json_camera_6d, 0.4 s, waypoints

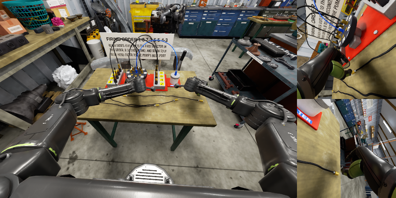R 362 -46 699, 51 59 63, 44 -81 40, 14, tips 15 26 124, 15 68 126, 6 43 74, -10 40 66, -21 39 59. L -134 -66 717, -46 47 75, 11 87 -49, 14, tips 15 -27 124, 15 -68 125, 6 -43 74, -10 -40 66, -21 -39 59. Base. Head 3 49. Camera 571, 0 -65 -76
{"right": {"position": [0.362, -0.046, 0.699], "rotation": [-0.740, -0.069, 0.669, 0.435, -0.807, 0.399], "gripper": 0.014, "thumb": [0.015, 0.026, 0.124], "index": [0.015, 0.068, 0.126], "middle": [0.006, 0.043, 0.074], "ring": [-0.010, 0.040, 0.066], "little": [-0.021, 0.039, 0.059]}, "left": {"position": [-0.134, -0.066, 0.717], "rotation": [0.881, 0.145, 0.451, 0.106, 0.868, -0.485], "gripper": 0.014, "thumb": [0.015, -0.027, 0.124], "index": [0.015, -0.068, 0.125], "middle": [0.006, -0.043, 0.074], "ring": [-0.010, -0.040, 0.066], "little": [-0.021, -0.039, 0.059]}, "base": [0.000, 0.000, 0.000], "head": [0.056, 0.861]}

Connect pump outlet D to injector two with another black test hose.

{"right": {"position": [0.388, -0.007, 0.705], "rotation": [-0.594, 0.318, 0.739, 0.340, -0.734, 0.588], "gripper": 0.014, "thumb": [0.015, 0.027, 0.124], "index": [0.015, 0.068, 0.126], "middle": [0.006, 0.043, 0.074], "ring": [-0.010, 0.040, 0.066], "little": [-0.022, 0.040, 0.059]}, "left": {"position": [-0.185, -0.046, 0.739], "rotation": [0.644, 0.469, 0.604, 0.023, 0.778, -0.628], "gripper": 0.014, "thumb": [0.015, -0.027, 0.124], "index": [0.015, -0.067, 0.125], "middle": [0.006, -0.044, 0.074], "ring": [-0.010, -0.041, 0.066], "little": [-0.021, -0.039, 0.058]}, "base": [0.000, 0.000, -0.001], "head": [0.053, 0.861]}
